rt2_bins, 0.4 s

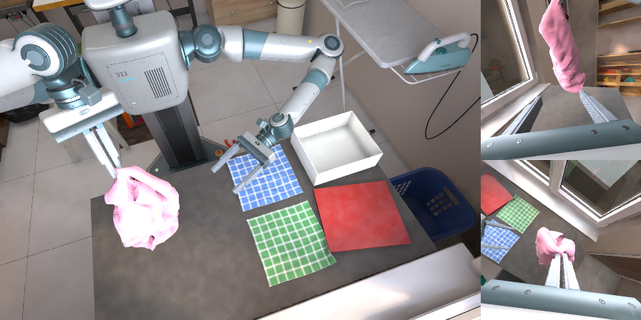R 564 -56 530, 34 0 -94, 44 -88 16, 5. L 503 175 246, 43 -88 -21, -90 -44 0, 95. Base. Camera 948 153 1048, -53 9 -85, 28 96 -7

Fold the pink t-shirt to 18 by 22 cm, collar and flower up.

0 133 127 130 145 130 81 248 128 120 119 128 128 133 84 128 128 128
